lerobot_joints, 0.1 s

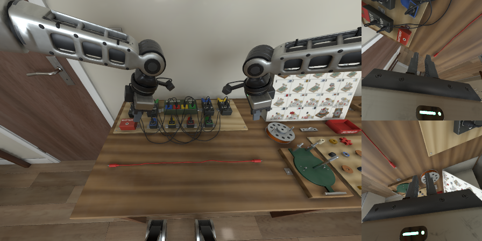R joints 116 42 -124 105 90 -88 -26, 444 -279 151, 4 -39 -92, 99 -9 8, 18. L joints 115 23 -117 104 100 -92 2, 418 153 171, 4 41 -91, -94 -28 -17, 18. Torso joints 412. Base. Head 0 47. Camera 119 0 465, 68 0 -73, 0 -100 0
{"right_j1.pos": 115.9, "right_j2.pos": 41.9, "right_j3.pos": -124.5, "right_j4.pos": 105.4, "right_j5.pos": 90.0, "right_j6.pos": -87.8, "right_j7.pos": -26.0, "right_grip.pos": 17, "left_j1.pos": 114.8, "left_j2.pos": 22.7, "left_j3.pos": -117.0, "left_j4.pos": 103.9, "left_j5.pos": 100.0, "left_j6.pos": -91.9, "left_j7.pos": 2.4, "left_grip.pos": 16, "t1.pos": 412.4, "forward.pos": 0.0, "left.pos": 0.0, "turn_left.pos": 0.0, "pan.pos": -0.1, "tilt.pos": 46.9}

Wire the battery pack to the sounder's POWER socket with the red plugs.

{"right_j1.pos": 112.1, "right_j2.pos": 37.3, "right_j3.pos": -127.2, "right_j4.pos": 114.0, "right_j5.pos": 84.8, "right_j6.pos": -94.1, "right_j7.pos": -15.4, "right_grip.pos": 17, "left_j1.pos": 112.8, "left_j2.pos": 21.9, "left_j3.pos": -122.9, "left_j4.pos": 111.6, "left_j5.pos": 97.5, "left_j6.pos": -95.8, "left_j7.pos": 3.0, "left_grip.pos": 17, "t1.pos": 412.2, "forward.pos": 0.1, "left.pos": 0.0, "turn_left.pos": 0.0, "pan.pos": -0.1, "tilt.pos": 46.9}
